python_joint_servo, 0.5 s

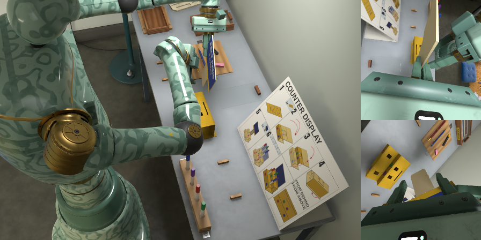R joints 66 4 -78 93 66 -98 148, 480 100 246, 48 25 -84, 44 76 48, 76. L joints 69 22 -51 57 135 -121 149, 539 125 285, -25 -57 -78, -96 26 12, 2. Torso joints 438. Base. Camera 113 -744 1268, 20 53 -82, 94 -35 0
right.servo_j([1.154, 0.066, -1.357, 1.619, 1.153, -1.710, 2.575])
right.gripper.move(0.076)
left.servo_j([1.205, 0.383, -0.887, 0.994, 2.362, -2.115, 2.599])
left.gripper.move(0.002)
torso.move(0.438)
base.move(0.000, 0.000, 0.000)

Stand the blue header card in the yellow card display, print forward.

right.servo_j([0.932, 0.384, -1.178, 1.849, 1.155, -1.379, 2.634])
left.servo_j([0.688, 0.477, -0.568, 1.413, 2.061, -1.595, 2.275])
left.gripper.move(0.000)
